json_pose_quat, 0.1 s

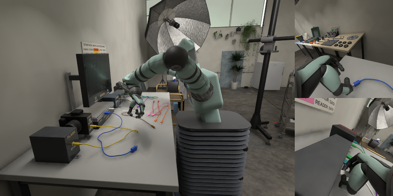R 666 -294 44, 34 -2 -94, -6 -100 -1, 1, tips 9 29 89, 16 46 93, 6 38 53. L 440 408 143, 29 41 -87, 82 -57 0, 13, tips 14 -22 90, 14 -57 92, 5 -37 62. Base. Camera 305 1062 423, 10 -96 -27, -99 -10 -2
{"right": {"position": [0.666, -0.294, 0.044], "rotation": [0.003, 0.985, -0.032, 0.171], "gripper": 0.001, "thumb": [0.009, 0.029, 0.089], "index": [0.016, 0.046, 0.093], "middle": [0.006, 0.038, 0.053]}, "left": {"position": [0.440, 0.408, 0.143], "rotation": [0.120, -0.856, -0.448, -0.229], "gripper": 0.013, "thumb": [0.014, -0.022, 0.090], "index": [0.014, -0.057, 0.092], "middle": [0.005, -0.037, 0.062]}, "base": [0.000, 0.000, 0.000]}

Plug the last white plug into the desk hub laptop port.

{"right": {"position": [0.661, -0.292, 0.044], "rotation": [0.003, 0.985, -0.030, 0.172], "gripper": 0.000, "thumb": [0.018, 0.052, 0.075], "index": [0.021, 0.022, 0.071]}, "left": {"position": [0.441, 0.409, 0.142], "rotation": [0.119, -0.856, -0.448, -0.229]}}
